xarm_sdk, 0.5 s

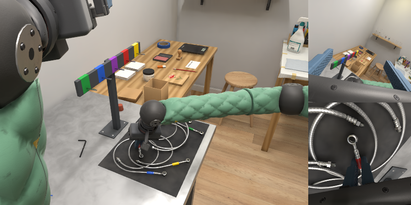R 777 382 19, 34 15 -93, 16 96 22, 9. L 500 567 604, 93 -36 -7, -35 -93 14, 110. Camera 127 588 670, 77 -32 -55, -39 -92 -1
right.set_servo_cartesian([777.1, 382.0, 19.3, 166.8, 17.7, 166.7])
right.set_gripper_position(66)
left.set_servo_cartesian([500.1, 567.4, 603.7, 116.4, -80.8, 42.6])
left.set_gripper_position(850)

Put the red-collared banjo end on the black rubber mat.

right.set_servo_cartesian([777.1, 382.6, 19.4, 166.8, 17.6, 167.0])
right.set_gripper_position(216)
left.set_servo_cartesian([500.5, 566.9, 603.8, 116.4, -80.9, 42.5])
